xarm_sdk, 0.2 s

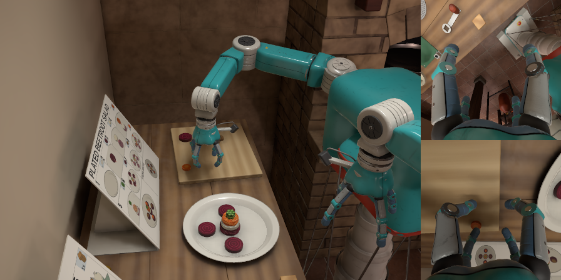R 487 -251 81, -1 0 -100, 78 62 0, 66, tips 0 -40 123, 40 0 123, 0 39 123, -39 0 123. L 299 274 277, 0 0 -100, 0 -100 0, 126, tips 0 73 123, 73 0 123, 0 -73 123, -73 0 123. Base. Camera 729 781 835, -20 -82 -54, -97 24 0
right.set_servo_cartesian([487.3, -251.3, 81.0, -179.7, -0.4, 128.5])
right.set_gripper_position(444)
right.move_thumb(0.0, -40.0, 123.5)
right.move_index(39.7, 0.0, 123.4)
right.move_middle(0.0, 39.3, 123.0)
right.move_ring(-39.2, 0.0, 123.0)
left.set_servo_cartesian([298.8, 274.1, 277.2, 180.0, 0.1, 0.1])
left.set_gripper_position(850)
left.move_thumb(0.0, 72.7, 123.1)
left.move_index(72.8, 0.0, 123.1)
left.move_middle(0.0, -72.8, 123.1)
left.move_ring(-72.8, 0.0, 123.1)
base.move(0.0, 0.0, 0.0)

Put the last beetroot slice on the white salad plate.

right.set_servo_cartesian([493.3, -300.6, 81.2, -179.6, -0.3, 128.5])
right.set_gripper_position(450)
right.move_thumb(0.0, -40.1, 123.5)
right.move_index(39.9, 0.0, 123.4)
right.move_middle(0.0, 39.7, 123.0)
right.move_ring(-39.3, 0.0, 123.0)
left.set_servo_cartesian([298.5, 274.2, 277.4, 180.0, 0.1, 0.1])
base.move(-0.2, 0.0, 0.0)
